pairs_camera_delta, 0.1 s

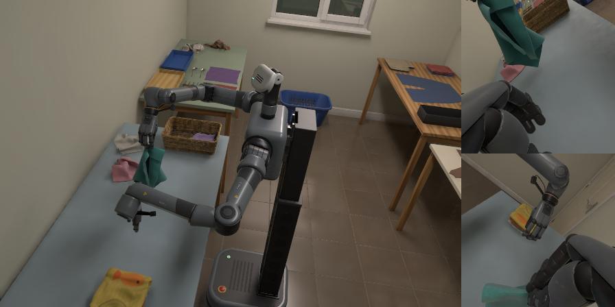R -354 -37 1661, -9 81 58, -19 56 -81, 0, tips 16 40 123, 24 51 125, 6 52 125, -13 47 121. L -379 285 1509, -9 81 58, 15 58 -80, 35, tips 17 -21 123, 26 -73 124, 6 -73 124, -15 -73 121. Base. Camera 2098, 9 -82 -57

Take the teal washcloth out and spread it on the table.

R: position x=+1 y=+11 z=-18 rotation rx=-0.2 ry=-0.1 rz=+0.1 thumb thumb_x=+5 thumb_y=+28 thumb_z=-14 index index_x=-2 index_y=-19 index_z=-9 middle middle_x=+0 middle_y=-10 middle_z=-5 ring ring_x=+0 ring_y=+0 ring_z=+0 | L: position x=+0 y=-1 z=+0 grip=-1 thumb thumb_x=+0 thumb_y=+0 thumb_z=+0 index index_x=+0 index_y=+0 index_z=+0 middle middle_x=+0 middle_y=+0 middle_z=+0 ring ring_x=+0 ring_y=+0 ring_z=+0 | base forward=+0 left=+0 turn_left=+0.0
